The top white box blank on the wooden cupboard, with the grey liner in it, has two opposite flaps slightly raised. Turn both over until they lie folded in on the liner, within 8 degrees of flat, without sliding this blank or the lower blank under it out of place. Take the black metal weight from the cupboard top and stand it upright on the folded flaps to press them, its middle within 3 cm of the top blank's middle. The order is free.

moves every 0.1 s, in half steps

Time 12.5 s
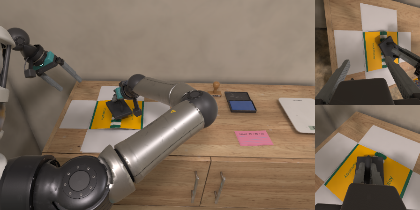C540 R460654444456570557586514549012e525593358 L421634439545586523588453502079e348582376

R501534497
R501512497
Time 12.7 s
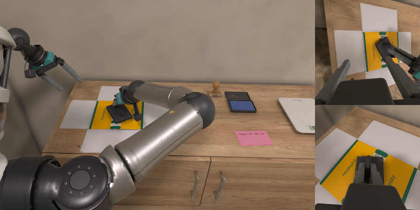C540 R460659444456570557586514549012e525595359 L421634439545586523588453502079e348582376

hold
hold
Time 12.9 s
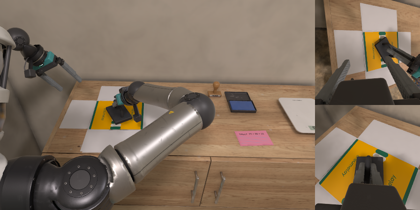C540 R460659444456570557586514549012e525595359 L421634439545586523588453502079e348582376

R501504497500502500520
hold
